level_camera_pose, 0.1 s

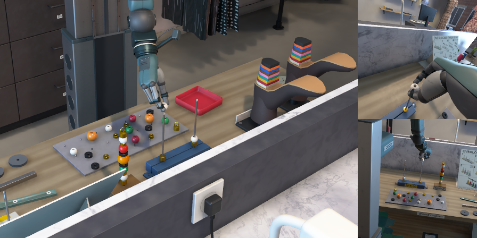R -9 834 1370, 42 90 -12, -29 0 -96, 7, tips 16 31 124, 16 62 126, 6 45 65. Base. Camera 1048, 2 54 84, 100 -4 0
R498709592542590488471500404007t500500500i500500500m500500500 B500500500

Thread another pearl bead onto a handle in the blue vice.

R498711592542590488472500404000t501505499i501494498
